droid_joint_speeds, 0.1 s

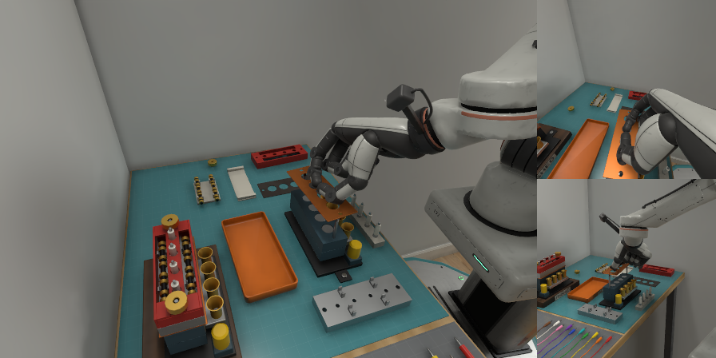R joints -26 -6 127 -74 72 130, 555 42 121, 50 3 -86, 8 -100 1, 0, tips 25 54 154, 28 76 158, 9 64 89, -14 61 79, -31 59 72. Torso joints 415. Base. Camera 713 451 462, -13 -80 -59, -99 15 1

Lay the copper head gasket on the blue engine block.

[0.11, -0.01, -0.11, 0.35, 0.01, -0.03, 1.00, 0.000, 0.000, 0.000, 0.000, 0.000, 0.000, 0.000, 0.000, 0.000, 0.000, 0.000, 0.000, 0.000, 0.000, 0.000, 0.000, 0.000, 0.000, 0.00]
